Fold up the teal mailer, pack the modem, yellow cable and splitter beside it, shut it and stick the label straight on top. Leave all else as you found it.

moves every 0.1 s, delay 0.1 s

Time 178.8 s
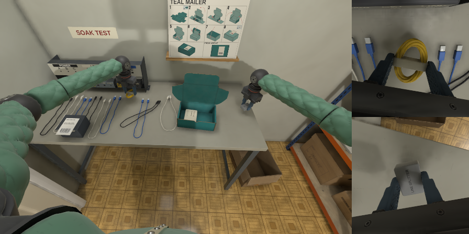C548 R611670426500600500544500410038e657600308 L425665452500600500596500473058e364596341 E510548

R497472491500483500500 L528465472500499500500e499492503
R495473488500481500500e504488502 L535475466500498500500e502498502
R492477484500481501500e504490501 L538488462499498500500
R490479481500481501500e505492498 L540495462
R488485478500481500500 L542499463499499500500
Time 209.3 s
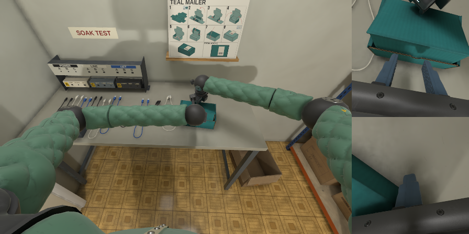C548 R539674438504596529568476569000e625592336 L525654389509576564599501484044e395617350 E510548

R497450478492505502528 L475496496503507514500e488482505
R495462465491505502500 L476496496503508515500
R493473454490505503500e509495496 L477495496503508516500
R492486448490506503500e510499494 L477496496503508516500
R492494445490506503500 L477496497503508516500
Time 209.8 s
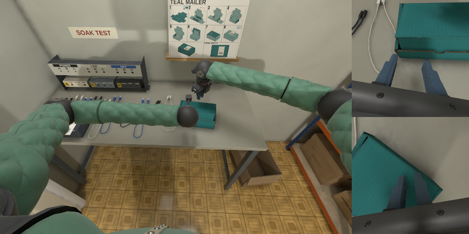C548 R537652424503599517574487566027e633582335 L513652387499574567593525473044e388608351 E510548

R492503445489505502500 L477496496503507516500
R493510449490505502500 L476496497503507516500
R495521466494503502500 L476496497503508516500e490483502
R498529485 L477496497503508515500e491482502
R500528495 L477496498503508515500e490483501
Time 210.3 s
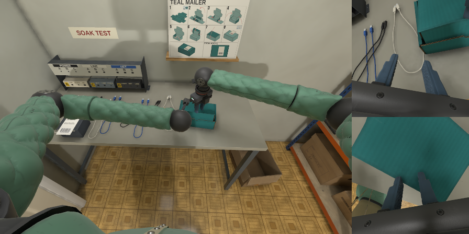C548 R533655399500600501580499560028e639587330 L499651386488568572576553462044e381599353 E510548

R500522498 L476496498503508516500e490485500
R501513499 L477496497503507516500e491485501
R501507499 L477496497503507515500
R501503499 L477495497504508515500
R501499500499500500500 L477496497503508516500
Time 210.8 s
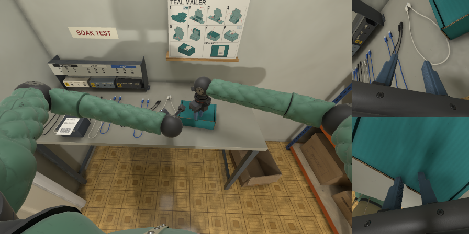C548 R533665398500600500580500560027e638592329 L486649385480560578551574456044e375590352 E510548

R499483507498500500500 L476496498503508516500
R496465517496500500500e485484516 L477497498503508515500e489484497
R492460530494500501500e475481523 L477496498504508515500e490483497
R489466539492500501500e464485527 L479495498504508516500e491485498
R488476543491500501500e456491528 L481496498503507516500e493488498
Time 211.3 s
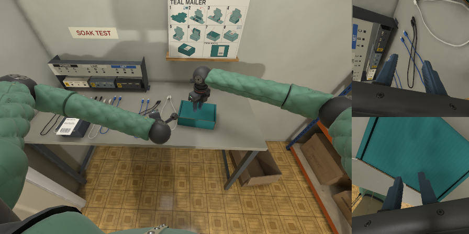C548 R531654406499600494580504560028e633587334 L473648385477549584521587455044e367581350 E510548

R489482544492500502500e453493526 L484497498503507515500e494489499
R494490526495500501500 L492497498502504509500
R499496507 L499498498
L502498498
R502498498 L502498498500500500500
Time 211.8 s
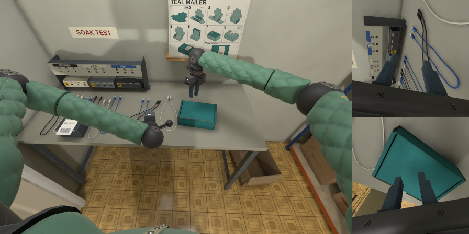C548 R527647422498598482580513559028e619582342 L467647384477541588499591458044e366577348 E510548

hold
hold
L499500500
R499499499 L498500500
hold
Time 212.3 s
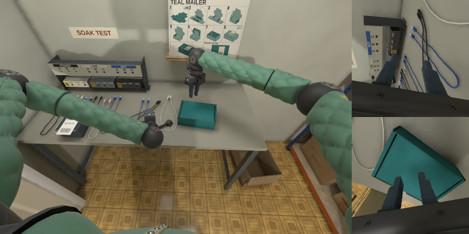C548 R527647423498598483580512559028e618582343 L467647384477541588499591458044e365577348 E510548

L501498498
hold
hold
B500497500
B499486500
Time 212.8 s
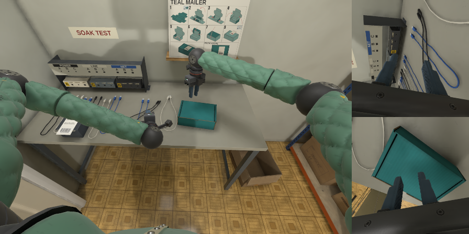C548 R526647423498598483580512559028e618582343 L467647384477541588499591458044e364577348 E510548

B498471500
B497458500
B497449501
B497447501
B497451500
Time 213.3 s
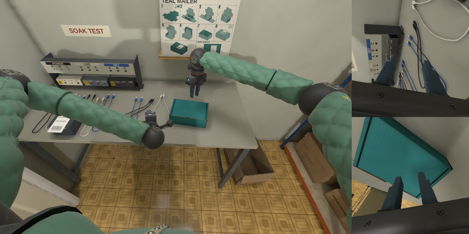C548 R529647422498598483580512559028e622582341 L469647383477541588499591458044e368577348 E511548

B497461499
R493500501 B498476499
hold
hold
hold
